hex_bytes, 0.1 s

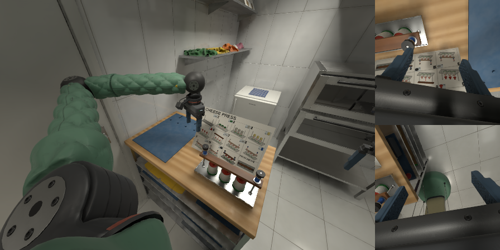R 567 342 220, 0 100 0, 74 0 -67, 110. L 27 356 520, 0 100 0, -50 0 86, 80. Base. Head 42 34. Camera 1542, 0 57 82, 100 0 0

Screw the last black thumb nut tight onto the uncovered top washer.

done
